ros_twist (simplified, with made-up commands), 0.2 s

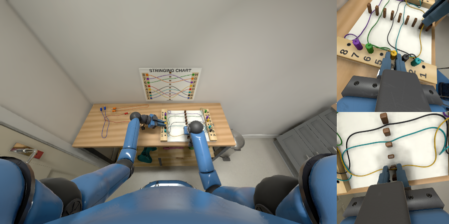R 476 -151 858, 34 0 -94, 0 -100 0, 21. L 555 33 854, 12 -81 -58, -99 -14 0, 14. Base. Camera 102 0 1597, 61 -1 -80, -1 -100 0

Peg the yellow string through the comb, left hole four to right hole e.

right_twist: {linear: {x: -0.010, y: -0.005, z: -0.025}, angular: {x: 0.00, y: 0.00, z: 0.00}}
right_gripper: {position: 0.021}
left_twist: {linear: {x: 0.000, y: 0.000, z: 0.000}, angular: {x: 0.00, y: 0.00, z: 0.00}}
left_gripper: {position: 0.000}
cmd_vel: {linear: {x: 0.000, y: 0.000}, angular: {z: 0.00}}
